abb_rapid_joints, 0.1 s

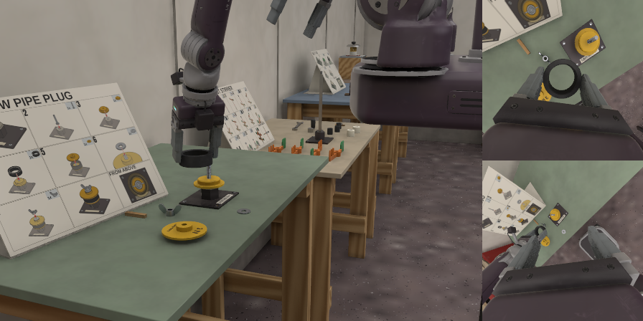R joints -4 -18 6 144 0 23 -135, 333 -169 397, 43 3 -90, -57 -76 -30, 94. L joints -16 40 24 97 79 10 75, 477 31 141, 23 -24 -94, -69 -72 1, 70. Torso joints 865. Base. Camera -20 970 395, 37 -89 -25, -92 -38 -1
T_ROB_R: MoveAbsJ [-4.5,-18.3,5.9,143.9,-0.5,22.8,-135.5], vmax, fine, tool0;
T_ROB_R: g_MoveTo 94.0;
T_ROB_L: MoveAbsJ [-15.9,40.1,24.1,97.1,78.8,9.7,74.8], vmax, fine, tool0;
T_ROB_L: g_MoveTo 69.8;
Set_torso [865.4];
Set_base [0.0,0.0,0.0];

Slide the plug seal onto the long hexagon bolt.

T_ROB_R: MoveAbsJ [-4.4,-18.3,5.9,143.9,-0.1,22.8,-135.9], vmax, fine, tool0;
T_ROB_L: MoveAbsJ [-21.9,52.6,5.2,100.2,62.8,10.2,93.4], vmax, fine, tool0;
T_ROB_L: g_MoveTo 69.0;
Set_base [-0.1,0.0,0.0];
